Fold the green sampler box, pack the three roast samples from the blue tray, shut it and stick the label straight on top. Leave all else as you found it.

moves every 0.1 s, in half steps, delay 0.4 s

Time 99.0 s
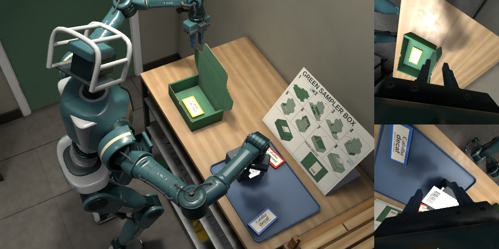C554 R570840440500600501403500526072e515788388 L522812586506599488576503565030e447776603

R527506448498532500500
R524510451498532500500
R521512457500530500500
R518512464500526498500
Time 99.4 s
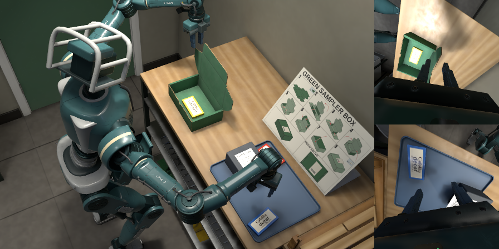C554 R578841425500600500413499548072e513791386 L522812586506599488576503565030e447776603

R515512470500522498500
R512510476500514500500
R509506483
R506504491
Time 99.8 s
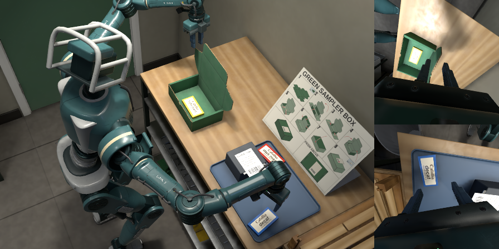C554 R583842415499600500425500566072e514792386 L522812586506599488576503565030e447776603

hold
R500500498
hold
R500500500
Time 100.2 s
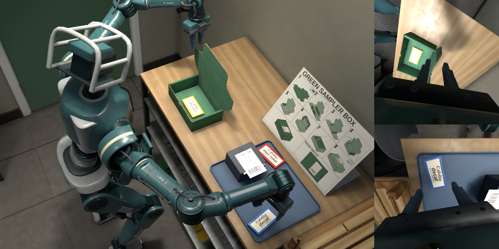C554 R586845408500600500435499576072e514792386 L522812586506599488576503565030e447776603

R499524504
R501564508
R503592509
R501602504
R500580502
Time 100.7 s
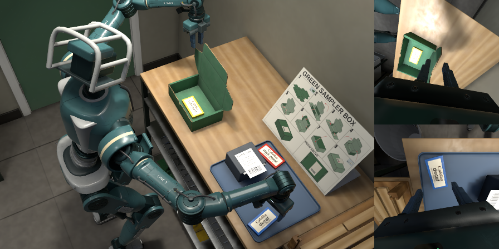C554 R586845408500600500434500576072e514792386 L522812586506599488576503565030e447776603

R500536500
hold
hold
R500498500500500500460
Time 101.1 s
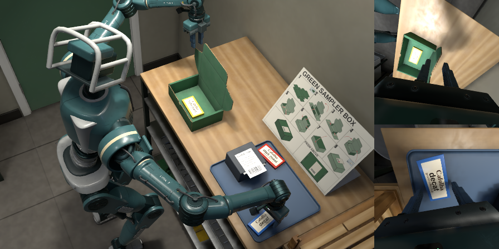C554 R586865409499600500434499576072e515796387 L522812586506599488576503565030e447776603

R500498500500500500460
R500500500500500500460
R500500500500500500460
R500500500500500500490
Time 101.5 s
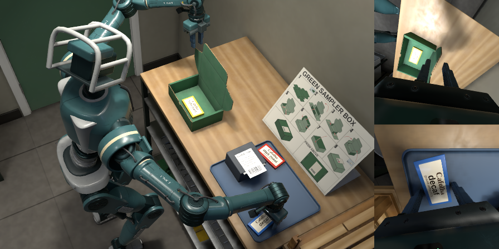C554 R586867409500600500434500575072e516798387 L522812586506599488576503565030e447776603

R500500500500500500490
R500500500500500500490
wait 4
R500462500
R500422500
R500404502
R495408507
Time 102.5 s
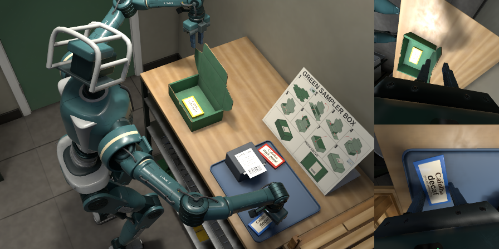C554 R586867409500600500434500575056e516798387 L522812586506599488576503565030e447776603

R485420528
R473436552500498500500
R462464575500488500500
R455490588500478500500
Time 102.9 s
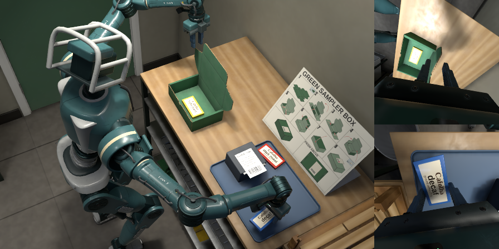C554 R586853409500600501434500576056e515795386 L522812586506599488576503565030e447776603

R455500594500470500500
R452502596500462502500e510486514
R450502597500458502500e515480521
R452500596500458500500
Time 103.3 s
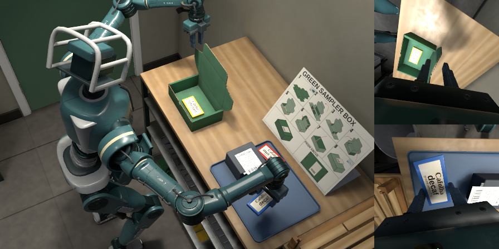C554 R582840417501600500433500574056e514793386 L522812586506599488576503565030e447776603

R450500597502458500500
R450502597502458500500
R450502597500458500500
R452500598500458500500e530472553
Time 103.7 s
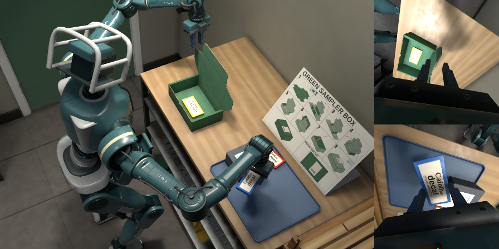C554 R570840441500600499415501552056e516790389 L522812586506599488576503565030e447776603

R452500598502460502500
R453500594502460500500
R453500594500458500500
R453500594500458500500
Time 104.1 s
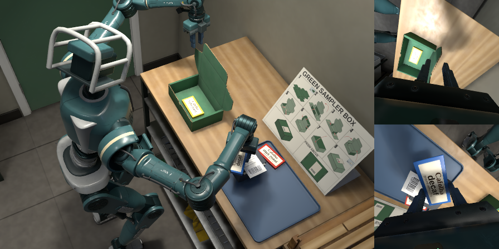C554 R559840462501600499402501522056e521787397 L522812586506599488576503565030e447776603

R453500592500460500500e520480574
R453500590502460500500e518482580
R455500590502466500500e513486581
R455502588500474500500
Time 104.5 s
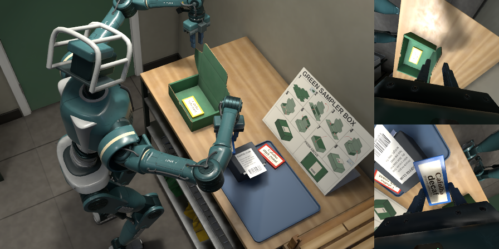C554 R548840483500600500400500490056e528781411 L522812586506599488576503565030e447776603

R458500584500486500500
R459500580
R459500580
R459500578
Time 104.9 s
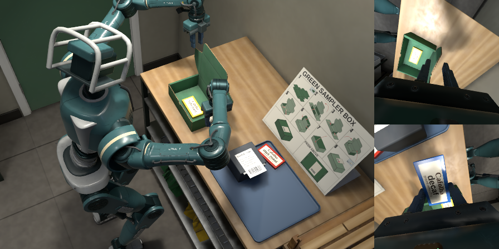C554 R538840503500600500408500462056e532778429 L522812586506599488576503565030e447776603

R462500575
R465502569e485496570
R467510564e484500564
R470522558e485508558
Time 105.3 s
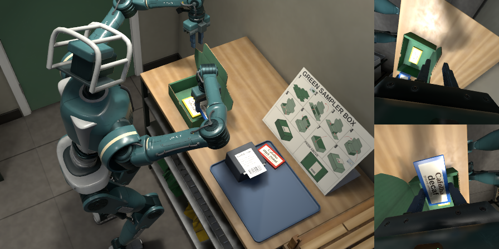C554 R530840519500600499410500456056e532777447 L522812586506599488576503565030e447777603

R479540543
R488552524
R496556510
R500552502
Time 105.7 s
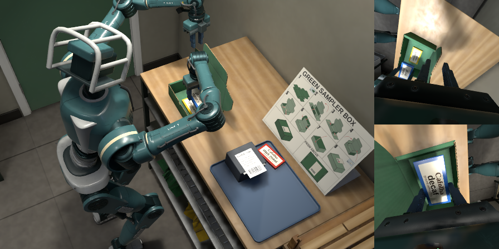C554 R521841537500600499410500456056e529776463 L522812586506599488576503565030e447776603

R500550500
R500544500
R500540500
R500532500
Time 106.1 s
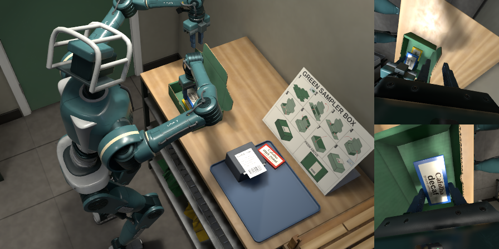C554 R517852544500600500410500456056e528781471 L522812586506599488576503565030e447776603

R500518500
hold
hold
R500500500500500500516
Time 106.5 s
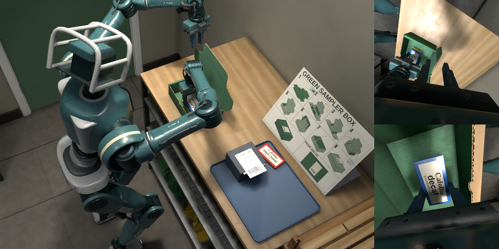C554 R517861544500600500410500456056e529787472 L522812586506599488576503565030e447776603

hold
hold
hold
R500492500500500500495
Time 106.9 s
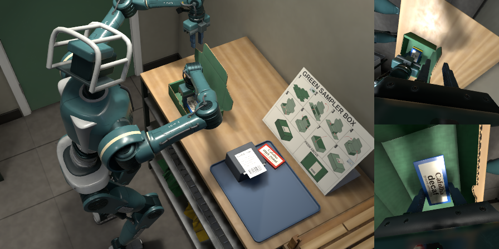C554 R517864544500600500410500456056e529788472 L522812586506599488576503565030e447776603

R500462500
R500428500
R501412496
R506412489
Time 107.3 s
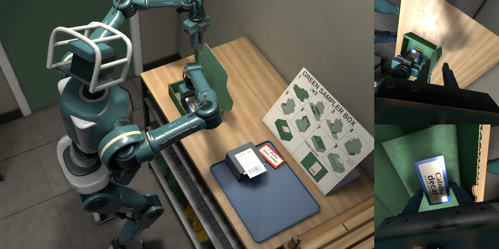C554 R517864544500600500410500456072e529788472 L522812586506599488576503565030e447776603

R520428465e501458458
R532454438
R544476418
R549494411
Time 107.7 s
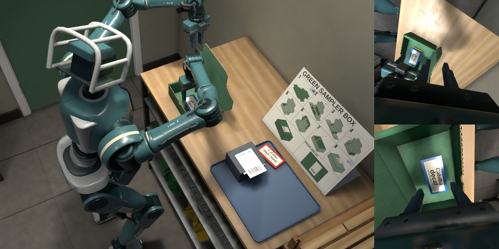C554 R518848543500600500410500456067e529782470 L522812586506599488576503565030e447776603

R551502409
R549504409
R550504405498498500500
R550504405498494500500e497510408
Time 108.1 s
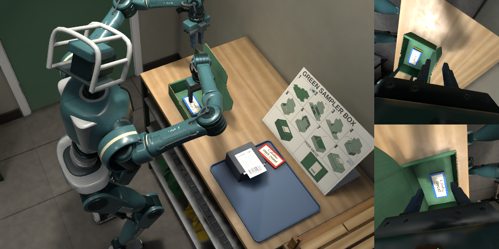C554 R524839531500600500410500456067e531775457 L522812586506599488576503565030e447776603

R549502409500494500500e490510413
R551502411500494500500e487514419
R561502423498494500500
R573502439498494500500
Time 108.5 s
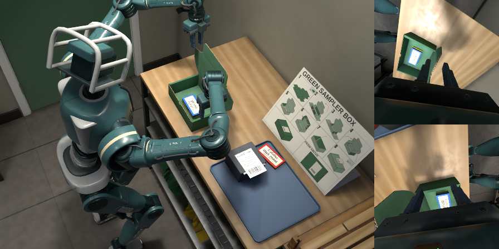C554 R536840508500600500411500455067e533778436 L522812586506599488576503565030e447776603

R584502467498492500500
R590500494498492500500
R589500510500494500500
R585500514500494498500
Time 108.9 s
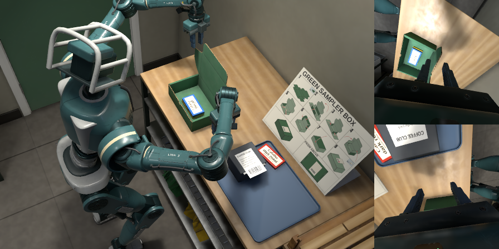C554 R549840490500600500413500451067e531781418 L522812586506599488576503565030e447776603

R581500515500494498500
R577500514500494498500e511500556
R571502509500492498500
R565504500500492498500
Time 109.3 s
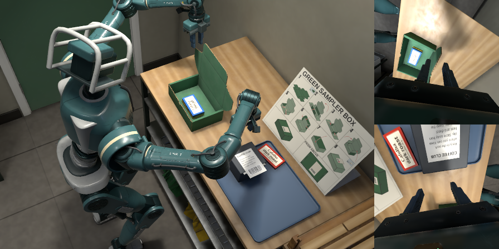C554 R568841489499600500416499446067e532784421 L522812586506599488576503565030e447776603

R553510488500494498500
R540512478500494498500
R529512472500494500500
R519512473500494500500
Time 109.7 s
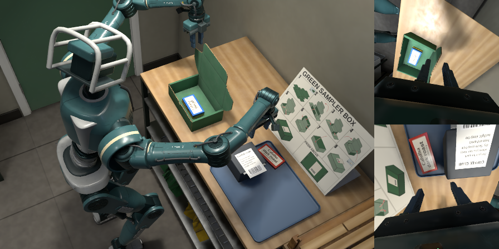C554 R585841491499600500419500441067e535785433 L522812586506599488576503565030e447776603

R512510478
R507508483
hold
hold
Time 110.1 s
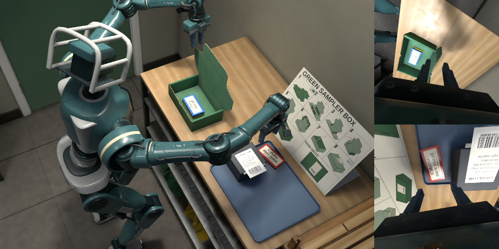C554 R592843486499600500421500438067e536788436 L522812586506599488576503565030e447776603

hold
R500542502
R499584504
R502602502
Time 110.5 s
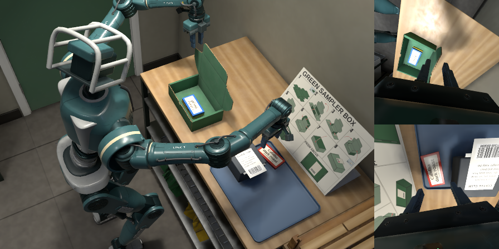C554 R594845482500600500422500437067e536789434 L522812586506599488576503565030e447776603

R502590502
R500556502
hold
R500500500
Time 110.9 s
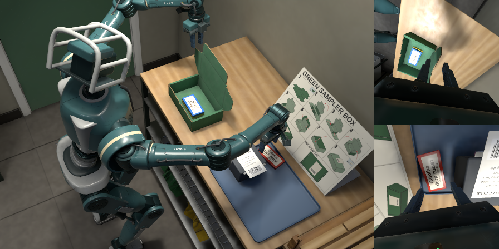C554 R594854483499600500422500437067e537793434 L522812586506599488576503565030e447776603

R500498500500500498460
R500500500500500500460
R500500500500500500460
R500500500500500500490
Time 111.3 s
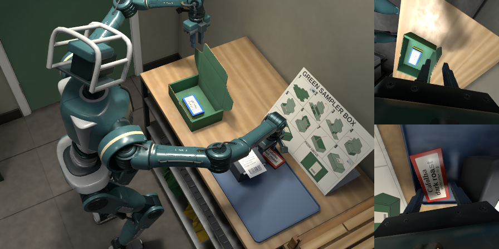C554 R594867483500600500422500437067e537799435 L522812586506599488576503565030e447776603

R500500500500500500490
R500500500500500500490
hold
hold
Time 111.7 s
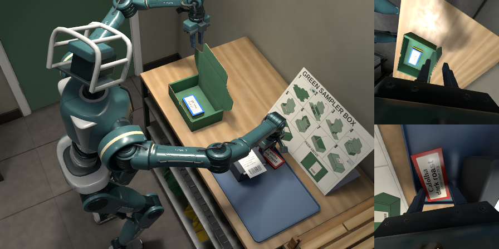C554 R594867483500600500422500437056e537799435 L522812586506599488576503565030e447776603

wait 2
R500462500
R500424500
R498406500
R492410501
R467420503500502502500e489452480
R439436504
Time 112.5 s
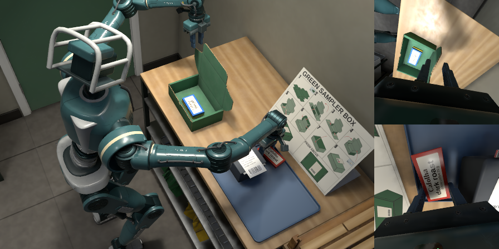C554 R594861483500600500422501437056e537798435 L522812586506599488576504565030e447776603

R417466503498506500500
R404490505500508500500
R398502506500510502500
R394504507500510502500
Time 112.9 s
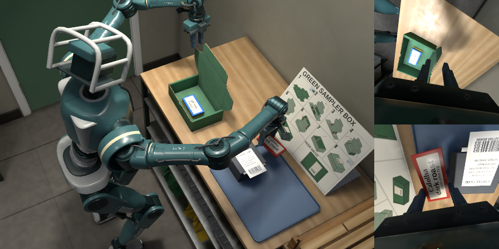C554 R589843484500600500422500438056e536788432 L522812586506599488576504565030e447776603

R395504511500510502500
R398504520502510502500
R408504544502510502500e500484514
R422502567500510502500
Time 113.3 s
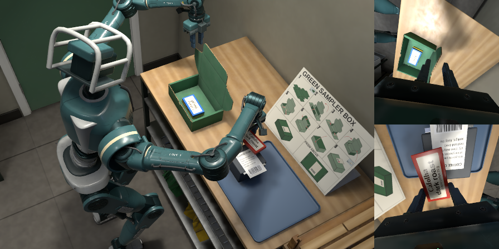C554 R568840485501600500418500442056e532784420 L522812586506599488576504565030e447776603

R436500583500508502500
R447500589502508500500
R453502588500510500500
R453500588500508500500e504486588
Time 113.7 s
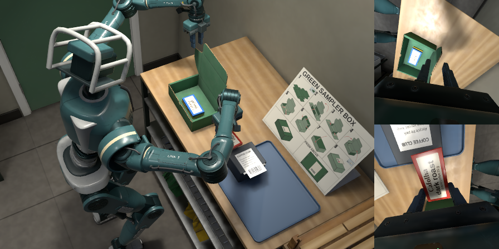C554 R547840491500600500414500449056e530782416 L522812586506599488576503565030e447776603

R454500584502506500500e497484581
R454500584502504500500
R457500580
R459500577
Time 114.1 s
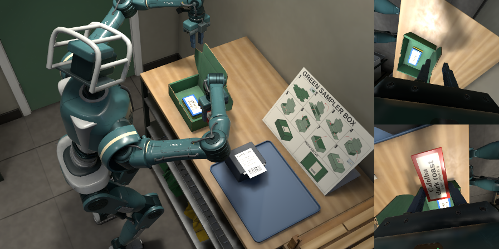C554 R535841510500600499411500455056e533778434 L522812586506599488576503565030e447776603

R462500573
R463504569
R468518560
R474532550
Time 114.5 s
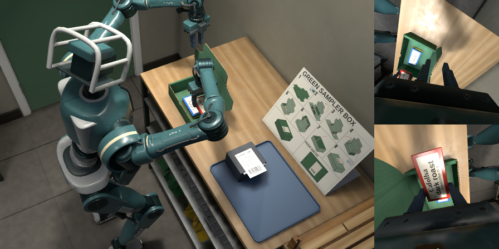C554 R525841528500600499410500457056e532776452 L522812586506599488576503565030e447776603

R483544532
R492552515
R497552504
R502548500e503518507
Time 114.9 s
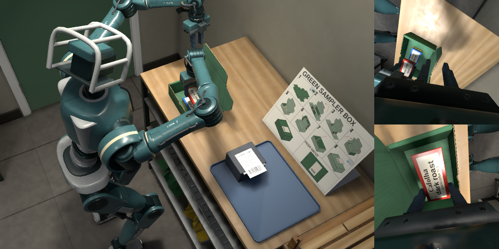C554 R518842541500600500410500457056e528777468 L522812586506599488576503565030e447776603

R500540500e501514506
R500534500e501514504
R500518500
hold
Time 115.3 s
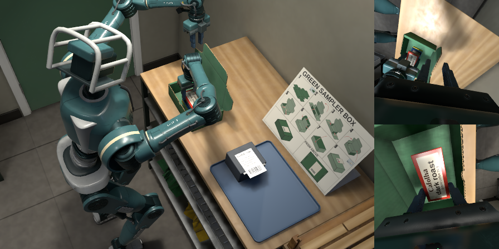C554 R516854546500600500410500457056e528783473 L522812586506599488576503565030e447776603

hold
hold
R500500500500500502516
hold
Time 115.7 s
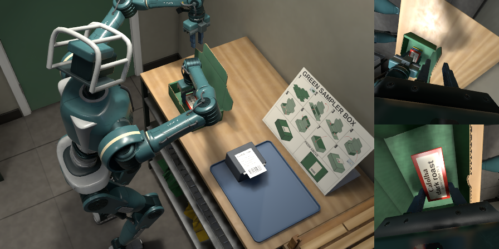C554 R516860546501600500410500457056e528786474 L522812586506599488576503565030e447777603

hold
hold
hold
hold
R498480500
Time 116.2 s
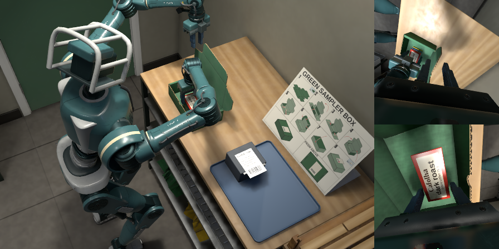C554 R516860546500600500410500457070e528786474 L522812586506599488576503565030e447777603

R496448497
R497424493
R498414488
R507422471
R520438449
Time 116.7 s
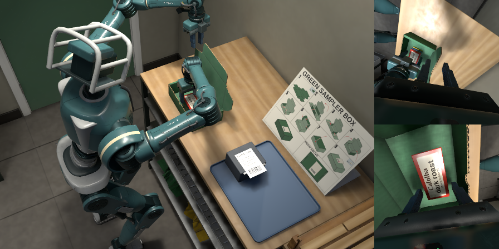C554 R516858546500600500410500457072e528785474 L522812586506599488576503565030e447777603

R531456430504502503500
R539474419509504506500e523490396
R542482414515506508460e521502382
R540486413518508513460e514516377
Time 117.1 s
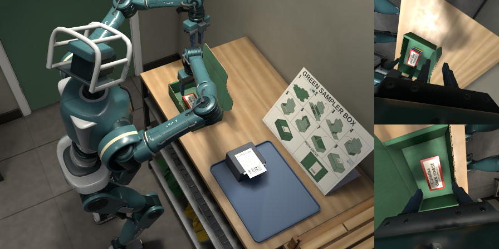C554 R517839541500600500410500457072e527777469 L522812586506599488576503565030e447777603

R542486416520508515460
R541486420520510513500
R543486422520510513500
R544486428520508515500
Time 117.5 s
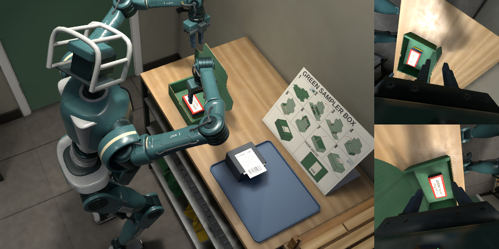C554 R525833523495599509408499460066e532774447 L522812586506599488576503565030e447776603

R553486450520508513500
R562484478520510513500
R564484504520510513500
R559488522520508513500
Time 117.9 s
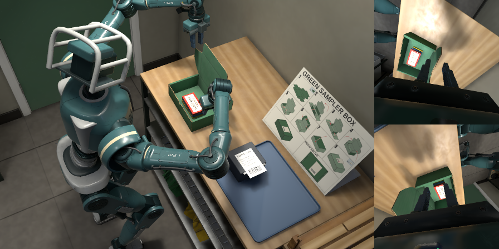C554 R534830506485596526406495466030e531782420 L522812586506599488576503565030e447776603

R550492530520508513500e509510518
R542492529520510513500
R533492523517508511500
R525494518511504506500
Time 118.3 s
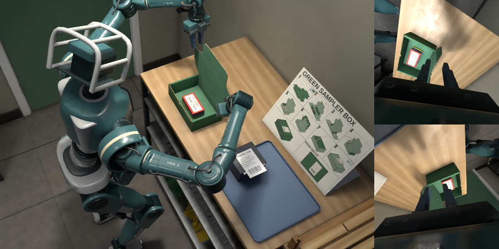C554 R548827502478588542405490472030e530788410 L522812586506599488576503565030e447776603

R516498513
hold
hold
R500500500
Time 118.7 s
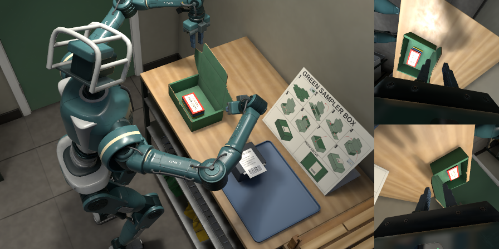C554 R556825508473579554404484475030e532791414 L522812586506599488576503565030e447777603

hold
R496514510 L500518498
R488538526 L503550494
R484548534 L503560492
R486536524502502498500 L501544494
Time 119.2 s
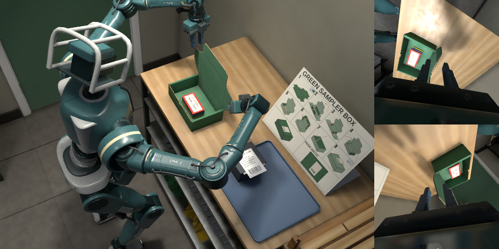C554 R558825509473579555404484476030e532791416 L522812586506599488576503565030e447777603

R484520512503512492490 L495524491500492498490
R480510501504528486500 L486512488503476496500
R478502497502536486484 L482504485503460496482
R478498497502536488500e481476465 L481500481503448496500e474482508
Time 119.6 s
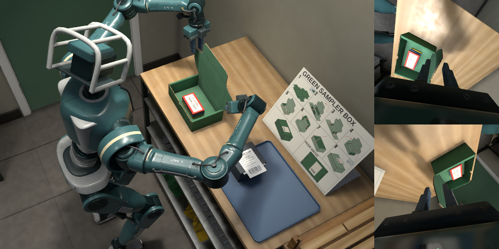C554 R556832514473579555404484476030e533793418 L522820585506599488576504565030e447780604

R482500499501534492500 L483500479502444498488
R482500501501532492500 L487500478500444500500
R481500503501538494495 L493502481500442500500
R477500506500546498495 L495502479500440500500
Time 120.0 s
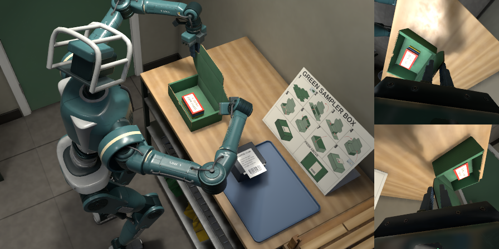C554 R551835515489579560401493492011e531792411 L520824583510599490563501577012e443781607

R478500509498556500500 L497502479500436502500
R478500511498564500500 L499502480500434502500
R480500513500566500500 L500502478500438500500e509476483
R481500515502564500500 L500504478501442496500
